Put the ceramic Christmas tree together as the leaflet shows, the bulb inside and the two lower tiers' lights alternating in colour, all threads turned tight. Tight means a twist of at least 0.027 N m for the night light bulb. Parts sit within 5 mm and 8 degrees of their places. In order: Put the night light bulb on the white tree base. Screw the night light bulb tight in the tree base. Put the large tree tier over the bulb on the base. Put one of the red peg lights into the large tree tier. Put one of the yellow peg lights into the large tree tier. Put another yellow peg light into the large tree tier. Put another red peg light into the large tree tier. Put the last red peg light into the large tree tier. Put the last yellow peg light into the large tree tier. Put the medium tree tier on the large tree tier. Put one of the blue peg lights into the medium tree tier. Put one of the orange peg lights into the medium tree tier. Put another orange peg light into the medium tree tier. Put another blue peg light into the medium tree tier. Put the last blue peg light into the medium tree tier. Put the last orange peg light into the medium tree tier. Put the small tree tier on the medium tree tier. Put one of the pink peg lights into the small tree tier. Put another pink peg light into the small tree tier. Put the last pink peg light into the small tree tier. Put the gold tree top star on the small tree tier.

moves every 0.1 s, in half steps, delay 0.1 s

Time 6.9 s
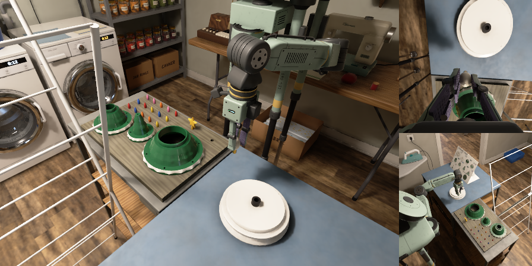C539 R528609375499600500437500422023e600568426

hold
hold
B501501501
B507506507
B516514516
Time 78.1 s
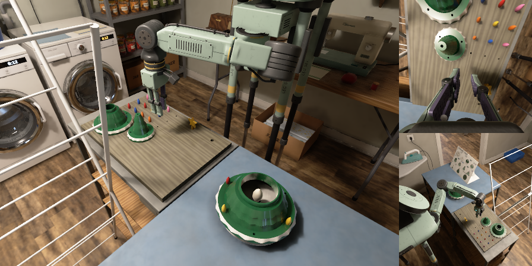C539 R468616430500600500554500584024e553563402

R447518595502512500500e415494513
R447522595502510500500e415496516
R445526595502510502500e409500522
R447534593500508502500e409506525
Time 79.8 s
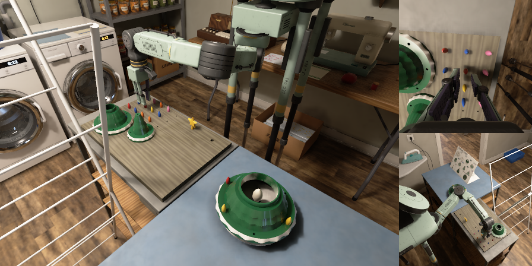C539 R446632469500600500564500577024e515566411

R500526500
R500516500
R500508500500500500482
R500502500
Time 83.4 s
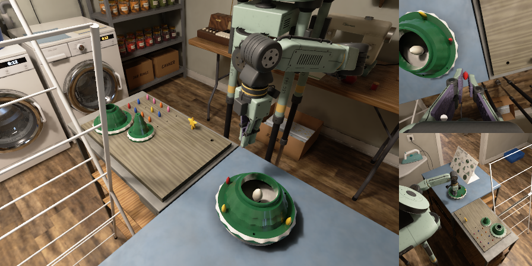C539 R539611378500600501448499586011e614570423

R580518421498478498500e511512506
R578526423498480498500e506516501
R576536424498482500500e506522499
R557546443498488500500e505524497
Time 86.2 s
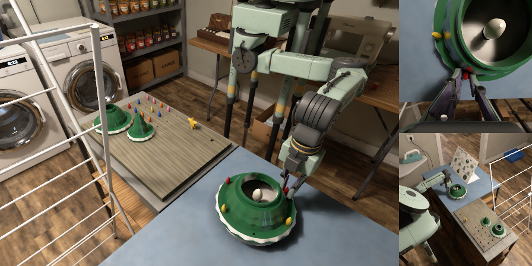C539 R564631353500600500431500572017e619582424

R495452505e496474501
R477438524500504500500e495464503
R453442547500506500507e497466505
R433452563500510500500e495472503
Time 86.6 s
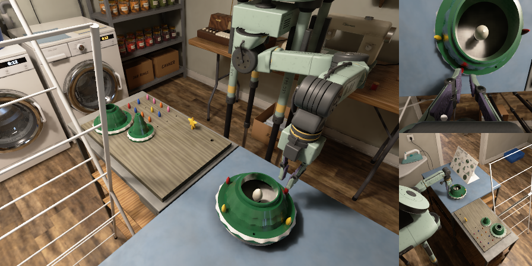C539 R561621356500600500432500573017e618578425

R425466574502512500500e494478501
R418478579502514500500e487482493
R415484582502516500500e484482490
R413488580502518500500
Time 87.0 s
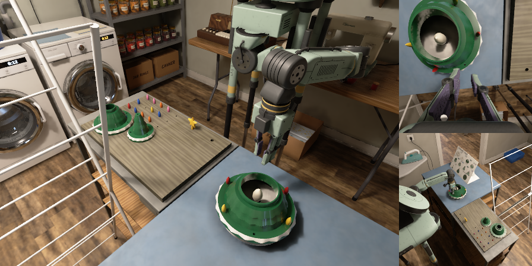C539 R545615372500600499438501579024e617573425

R413492580502518500500
R411496579502520500500e467486474
R412498577502520500500
R412498575502520500500
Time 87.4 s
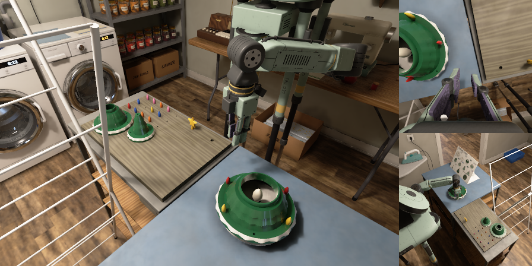C539 R528613388501600500450501586024e611570421

R409500579502522502500e446488464
R412502575500522502500e442482467
R410504577500524500500e432484463
R410506575502524500500e422490461
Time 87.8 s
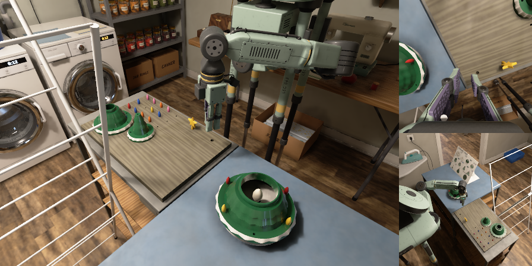C539 R510613404501600499463501593024e600566414

R408506574502524500500e416486464
R411506573502522502500e411484469
R411508573502522502500e402486473
R409510572502522502500e397490476
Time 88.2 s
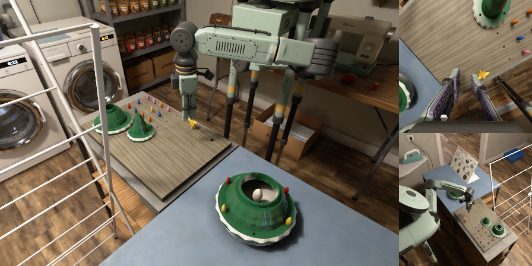C539 R491614420500600500479500598024e583563407

R409510571500522502500e394494481
R407510572500522502500e388492488
R407514572500522500500e380514487
R409514571502520500500e377532490
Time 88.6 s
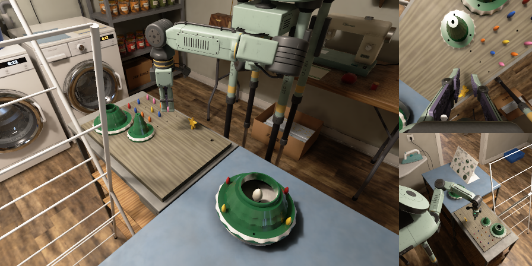C539 R473617435500600500495500600024e560561403

R407516570502518502500
R408516568500516502500
R408518566500516502500
R408522566500516502500e393506532
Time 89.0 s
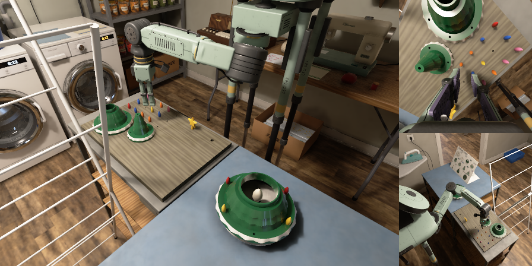C539 R454620450501600500508500600024e535565404

R407524564500514502500e397506539
R407526564500514502500e399512544
R409532560502512502500e406520545
R426538548
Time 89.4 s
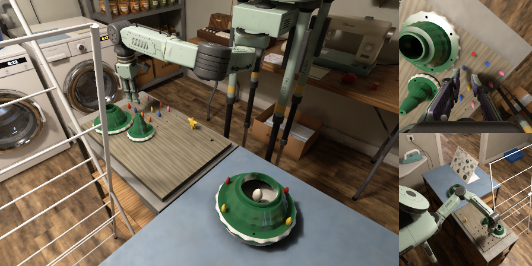C539 R435625464501600500519500598024e512567412

R448540534500502502500
R472526516
hold
hold
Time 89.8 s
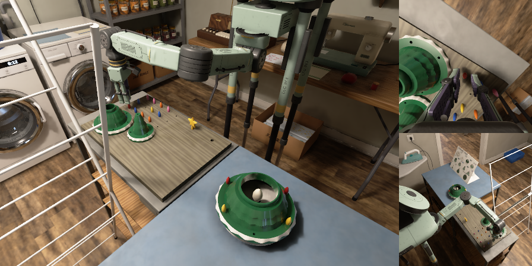C539 R426632470501600500520500598024e500572419

hold
hold
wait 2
R500514498
R498528498
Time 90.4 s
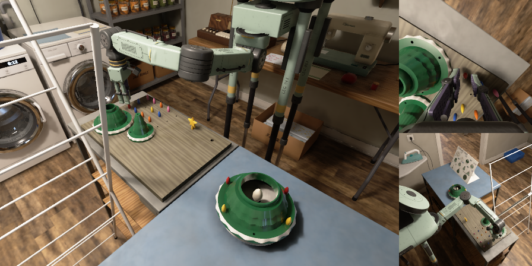C539 R426631470500600500520500598024e500572419

R500534498
R500526500
R500516500
R500506500500500500482
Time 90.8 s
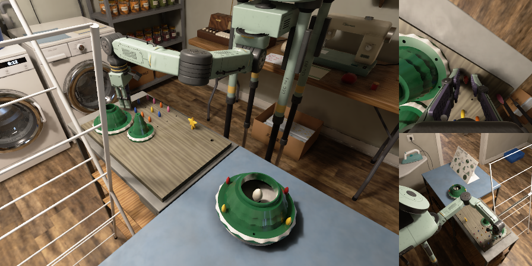C539 R426637470500600500520500598024e500575418

R500502500e502492500
R500502500
hold
hold
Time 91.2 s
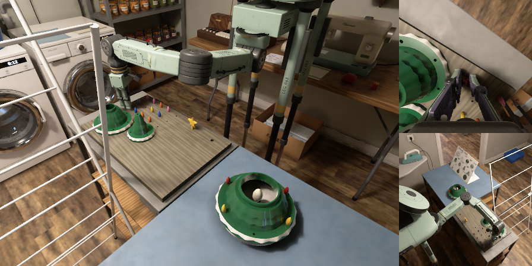C539 R426638470500600500520500598013e500574418

hold
hold
hold
R500478500
R503452497
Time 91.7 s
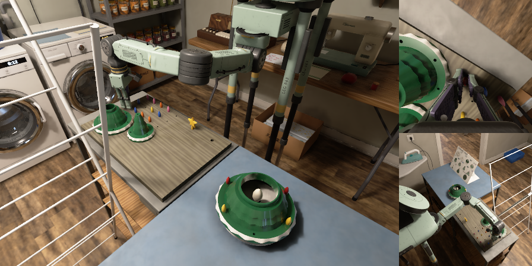C539 R426638470500600500520500598011e500574418

R510426482500496500500
R522418464500492500500e537458488
R537426440500490500500e556458477
R549434425500488500500
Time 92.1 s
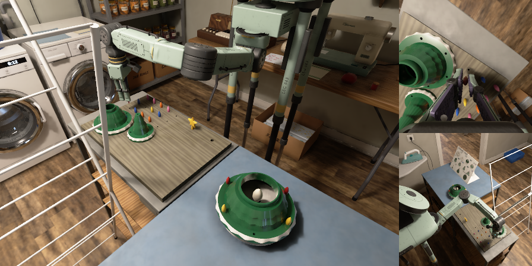C539 R428625466500600500518500598011e504569417

R555448414500486498500
R556458410500484498500e579484468
R559466408500482498500e582486471
R561470407500482498500e583488475
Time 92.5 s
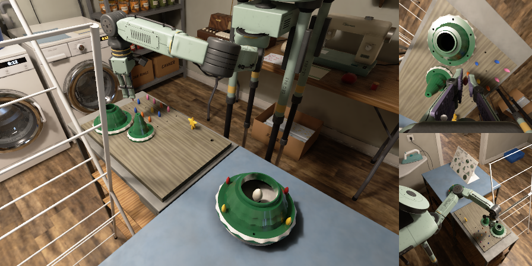C539 R439614449499600500508500600011e520563410

R565476408500482498500e585492477
R565480408500480500500e581494483
R565482406498478500500e581500485
R566484404498478498500e578500490
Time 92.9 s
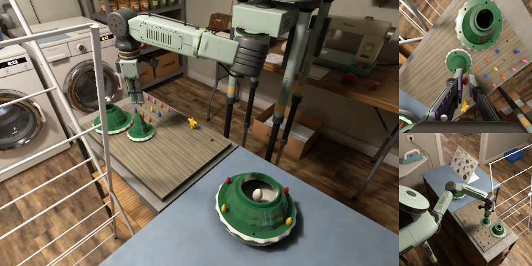C539 R451608430499600500495499600011e537562405

R565488406500478498500e575500494
R568490404500476500500e574498497
R569492406500476500500
R569492406498476500500
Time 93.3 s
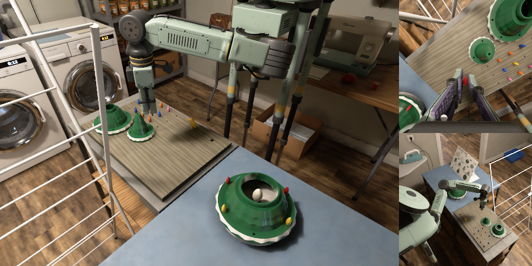C539 R465605410500600501478499598011e553562403

R569496408498476498500e559506502
R569496408498476498500e554502505
R569498408500478500500e550504507
R571500409500478500500e547504508
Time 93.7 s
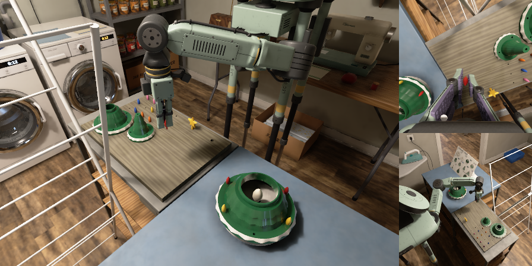C539 R479604390500600500462500592011e566563403

R571504409498476500500e540506506
R573504407498476500500e536508506
R573506409500478500500e530510504
R572508411500480500500e524508503
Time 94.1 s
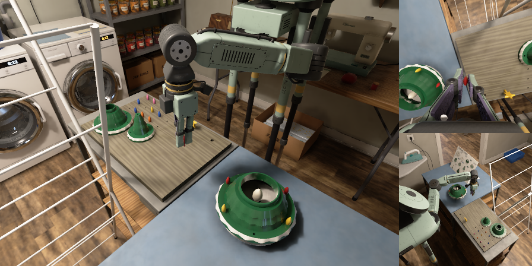C539 R493604371500600500447499585011e575565404

R572510411498480498500e518508502
R572512411498480498500e512510501
R575516410498480500500e510512500
R574520414498482500500e506514499
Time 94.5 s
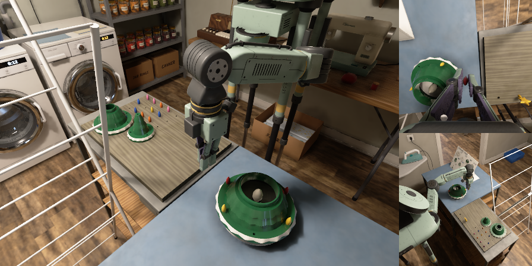C539 R508606353500600501435499576011e579567404

R574524412498484500500e497514495
R571528415498486500500
R569536419498488500500
R565546426498490500500
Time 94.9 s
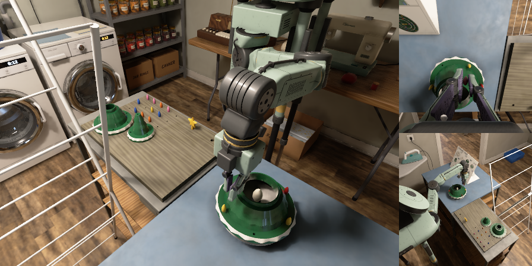C539 R524611334499600501427499568011e578570403

R551554443
R532552464
R512534482497500497500
hold
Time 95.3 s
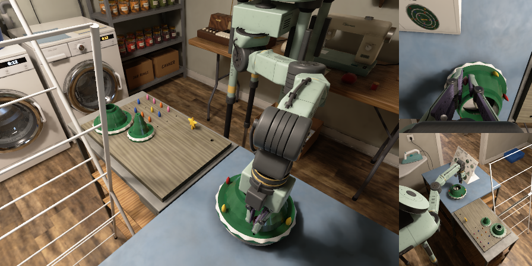C539 R534621322499600501424499565011e575577401

R498500500
hold
hold
hold
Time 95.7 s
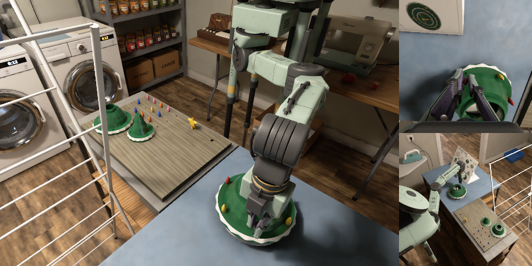C539 R535623322500600500424500565011e575577401

hold
R500518500e504502501
R502536500e510512500
R502542500e512516501
R500534500
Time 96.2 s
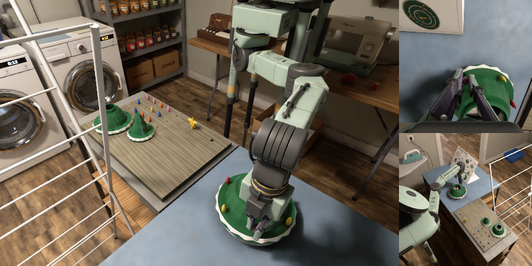C539 R535626322501600500424501565011e576578401

R500520500
R500508500
hold
hold
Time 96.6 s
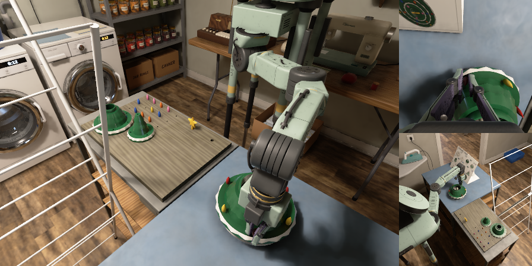C539 R535631322500600500424500565011e577580401

R500502500500500500510
R500502500500500500506
hold
hold
hold
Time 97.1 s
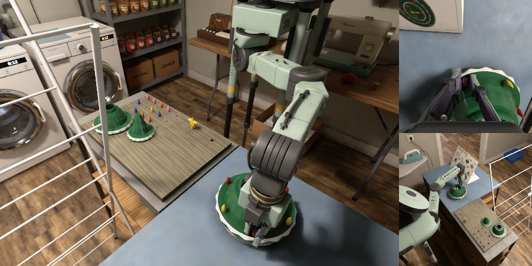C539 R535631322500600500424500565017e577580401

hold
R500476500
R497450503
R487428522
R474424544500502500507
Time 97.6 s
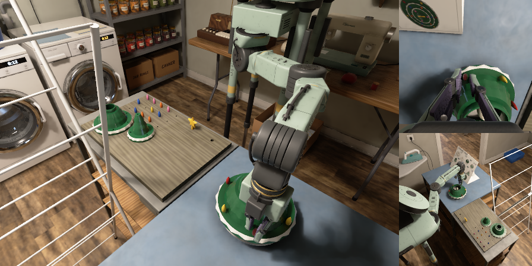C539 R535624322500600500424500564017e577578401

R461434567500504500500e531460519
R451448584502506500500e533464519
R445462595502506500500e533474519
R442470600502506500500e529480516
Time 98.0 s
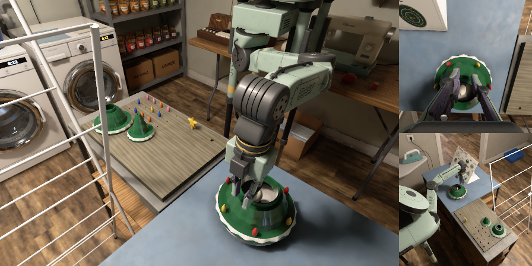C539 R526612337500600499426501567024e582571404

R442480600502506500500e522484513
R441484602502508500500e514488509
R441492602504508501500e509490508
R442496600504508501500e501490504
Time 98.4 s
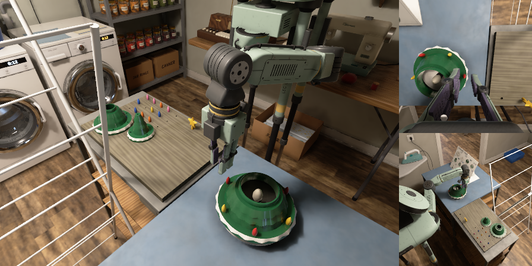C539 R515607357501600499429501571024e587567407

R439496602502508500500e496490501
R439498602502508500500e490490500
R442502600502508500500e484492497
R442506600502508500500e478492495
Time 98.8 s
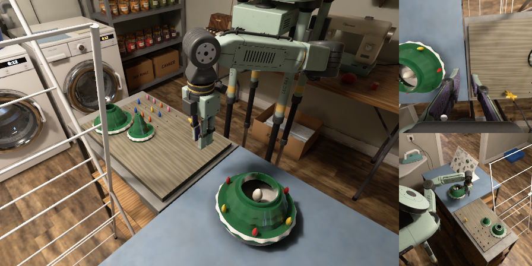C539 R503607378501600499433501574024e587564408

R439506602502508500500e471490492
R439508604502510500500e465490491
R439510602502510502500e459488491
R441514602502508500500e453490490
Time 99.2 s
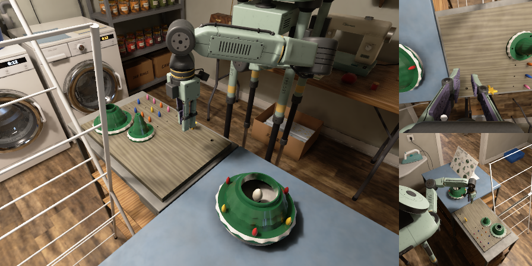C539 R491608399501600499438501578024e581562407

R439514602502508500500e443490490
R439516604502508500500e437488491
R441518602502508500500e428508484
R442520600502508500500e419526478
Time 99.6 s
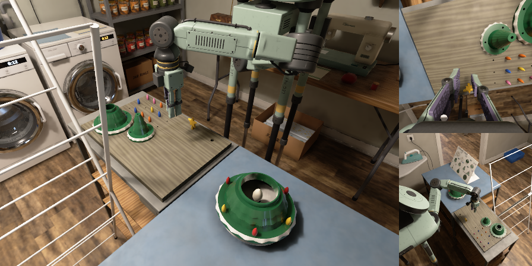C539 R479611420501600499442501582024e569559405

R440524600502508502500e413520485
R442528598502508502500e415502498
R445530597502506500500e411496505
R445534595502506500500e407504507
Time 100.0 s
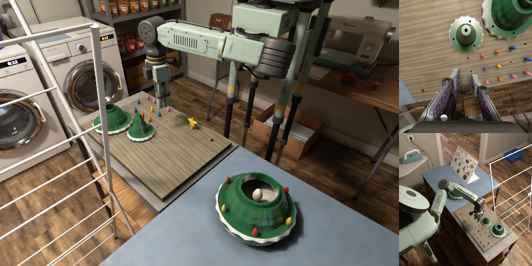C539 R468616441500600500447501585024e552562403

R445544593e399534503
R451550586500504502500e403544506
R461556567e425536508
R475552542
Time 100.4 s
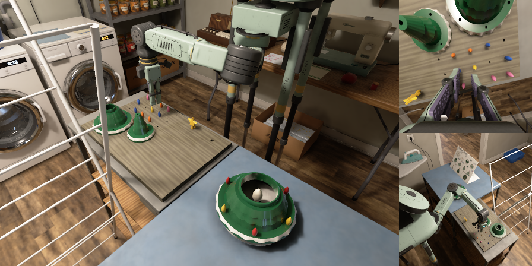C539 R457626459500600499450501586024e531566405

R490534520
R497512505
hold
hold
